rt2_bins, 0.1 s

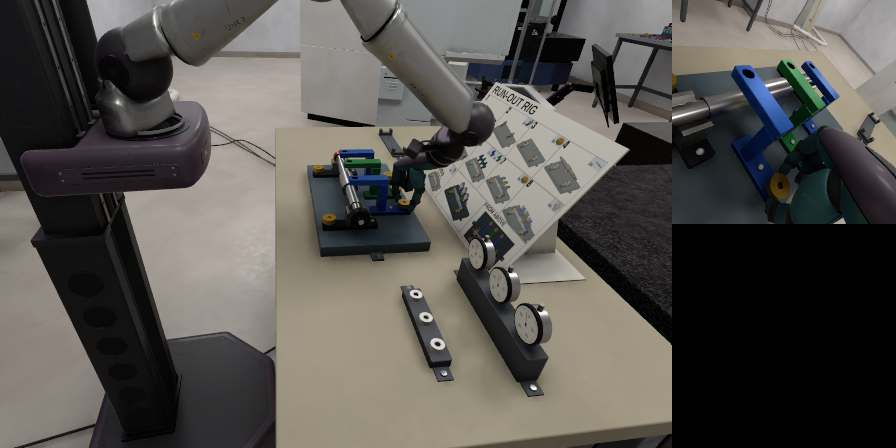R 566 -52 912, -1 0 -100, -34 94 0, 17, tips 16 25 124, 15 68 125, 7 44 76, -9 40 68, -21 39 61. Base. Camera 241 -740 1331, 20 81 -55, 98 -22 4

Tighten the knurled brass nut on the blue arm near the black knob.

0 128 128 128 128 128 128 217 123 130 128 132 126 128 128 128 128 128 128 128 128 128 128 128 128 128
